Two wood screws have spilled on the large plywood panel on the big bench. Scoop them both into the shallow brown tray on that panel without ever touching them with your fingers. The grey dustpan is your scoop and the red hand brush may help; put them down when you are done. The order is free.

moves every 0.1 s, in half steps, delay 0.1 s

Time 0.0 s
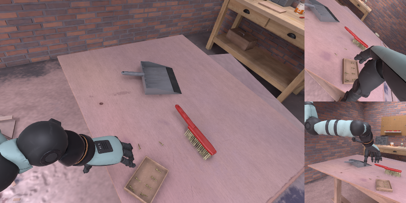C546 R485629309500600500585500552096t515488623i526605624m505606625r484606622l460602603e401576319

hold
B500503500
B501511500
B501523500
B502534500
B502543500
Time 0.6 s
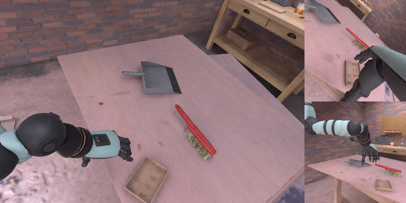C546 R482629314500600500585500552096t515488623i526605624m505606625r484606622l460602603e399575323

B503551500
B503558499
B504562499
B504564500
B503564500
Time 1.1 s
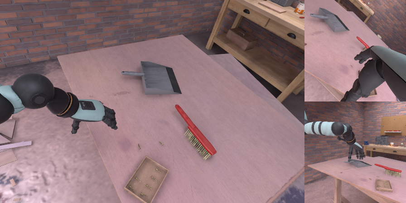C546 R467629342500600500585500552096t515488623i526605624m505606625r484606622l460602603e385576349

B503562500
B503559500
B503554500
B503546500
B502537500
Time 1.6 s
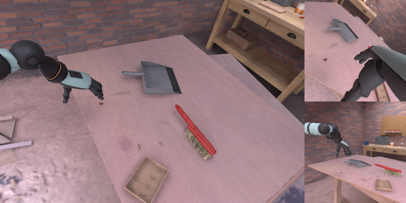C546 R451629371500600500585500552096t515488623i526605624m505606625r484606622l460602603e369576379

B501527499
B501516499
B501506500
hold
hold
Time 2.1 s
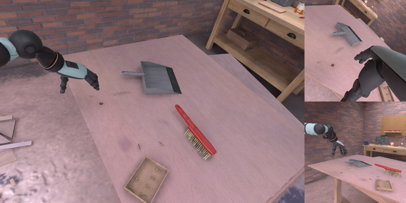C546 R447629380500600500586500552096t515488623i526605624m505606625r484606622l460602603e363576391

hold
hold
R505492532506514499500t500502501i500498501m500498500r500498500l500499501
R512486560513526499500t500505501i499495501m500494500r500495500l501496502
R520484562515530498500t500508501i499492501m500491500r501492500l501494503
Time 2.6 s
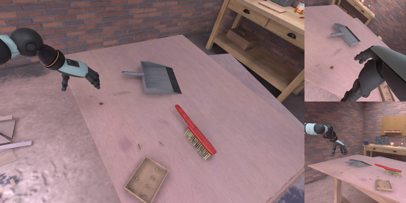C546 R447628384500600503589498546096t515489623i526604625m505605625r484605622l460601604e362577392

R532482544515532498500t500510501i499491500m500490500r501490500l501493503
R533484541517532497500t500510500i499490500m500490500r501490500l501494503
R534482538517532497500t500510500i499490500m500490500r501490500l501494502
R532484539515532498500t500510500i499490500m500489500r501490500l502493502
R534484538514532496500t500505500i500498500m500498500r501494500l502493501
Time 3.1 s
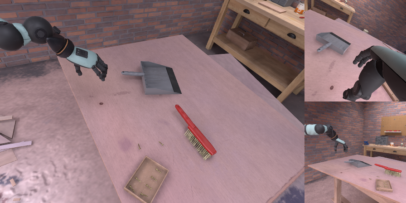C546 R456623398505598518598492516069t515505624i524588626m505589625r485589622l463591608e358580401

R532484539515532498500t501518499i499492500m500496500r500495500l501493501
R534484538515532498500t500501500i500498500r500499500l501497500
R535482540514530496500t500501500i500499500m500499500r500498500l500498500
R530484540514530496500t499495500i500501500m500498500
R532484539515532498500
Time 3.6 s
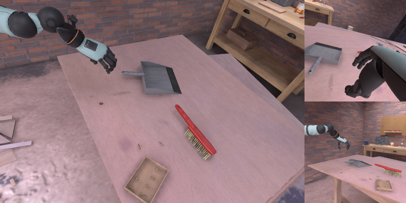C546 R466618409514595529598490484056t515513625i524583626m505584625r486583622l464583609e355582409

R532484539515532498500
R534482538514532496500
R532484539514532496500
R535484540515532498500
R535484540515532498500
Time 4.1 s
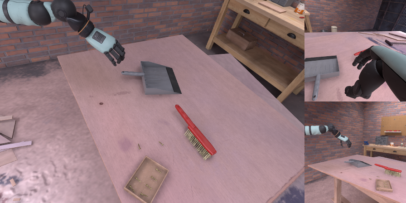C546 R475613420526589537589493454056t515512624i524583626m505582625r486583622l464583609e355582415

R534484538515532498500
R532484539515532498500
R533484541515532498500
R533484541513532499500
R532484539513532499500
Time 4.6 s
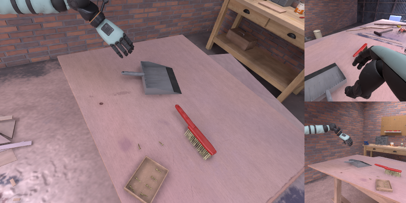C546 R484609431538583540573500431056t515512624i524583626m505582625r486583622l464583609e363580422

R533484541515532498500
R532486539515532498500
R533484541515532498500
R533482541513532499500
R533482541513532499500
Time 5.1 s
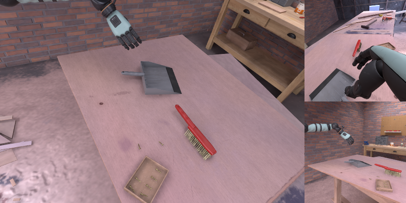C546 R495604443553576538546512412056t515512624i524583626m505582625r486583622l464583609e376573433

R533484541515532498500
R533484541515532498500
R534484543515532498500
R533484541513530499500
R518490524507518500500
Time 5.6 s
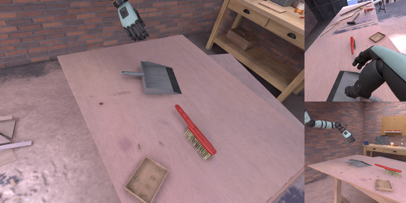C546 R505599455565570530518525405056t515512624i524583626m505582625r486583622l464583609e391559447

hold
R499504498501500502500
hold
R500498500
hold
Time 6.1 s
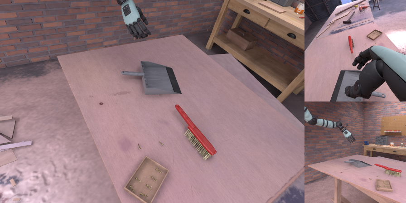C546 R506598457566570529513527405056t515512624i524583626m505582625r486583622l464583609e395553451

R500502500
R500506500
R500514500e500516500
R500524500e500528500
R500532500e500536500
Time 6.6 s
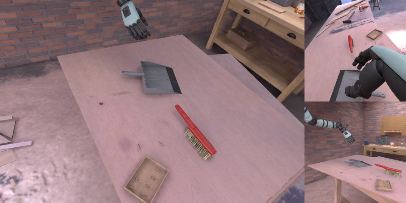C546 R506601457566570529513527405056t515512624i524583626m505582625r486583622l464583609e395554451

R500538500e500540500
R500548500e499544498
R500554500e499544498
R500548500e499542498
R499540498e499542498
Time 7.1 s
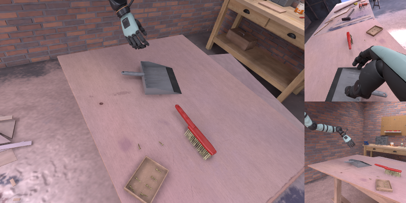C546 R506613457566570529513527405056t515512624i524583626m505582625r486583622l464583609e395566451

R500538500e500542500
R500542500e500542500
R500542500e500542500
R500542500e500542500
R500542500e500542500
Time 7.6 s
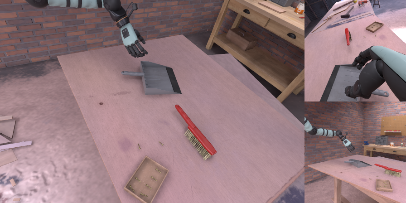C546 R506625456566570529513527405056t515512624i524583626m505582625r486583622l464583609e395577450

R500544500e500542500
R500540500e500540500
R500538500e500540500
R500540500e500540500
R500540500e500540500
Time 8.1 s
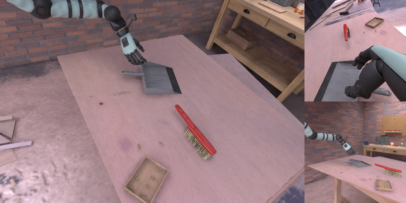C546 R506637456566570529513527405056t515512624i524583626m505582625r486583622l464583609e395589450

R500538500e500540500
R500540500e500540500
R500540500e500540500
R500540500e500540500
R500538500e500540500
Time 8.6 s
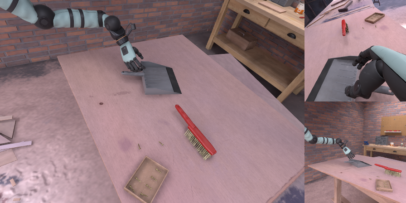C546 R506648456566570529513527405056t515512624i524583626m505582625r486583622l464583609e395600450

R500536500e500540500
R500532500e501540502
R500522500e501532502
R501512502e501516502
hold
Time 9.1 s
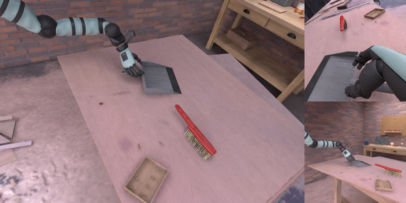C546 R506656456566570529513527405056t515512624i524583626m505582625r486583622l464583609e395611451

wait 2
R499502498
hold
R498510501t500503500i500497500m500497500r500497500l501496500
R494528506t500505500i499494500m500495500r500495500l501494500
R491542508500498500500t500505500i500496500m500495500r500495500l501494500
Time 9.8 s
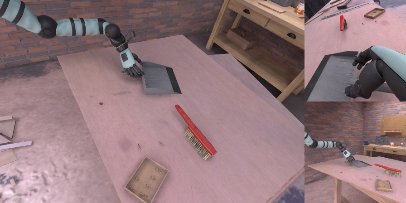C546 R506657457566570529513527405055t515512624i524582626m505582625r486582622l465582609e395611451

R493548508t500504500i500495500m500495500r500495500l501495500
R497544506t500504500i500495500m500495500r500495500
R499534505t500504500
R498522504m500499500
R499510503t501510498i500494498m500497499
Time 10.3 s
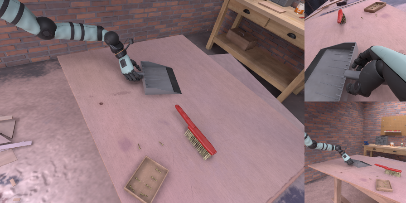C546 R505668459566570529514527405040t515519624i523574626m505574625r487574622l466574609e393613450

Rt500500499i500499500m500499500
Rt500499500i500501500
hold
Rt500498501i500499500m500499500r500499500l500499500
Rt500502501i500495500m500496500r500495500l501496500
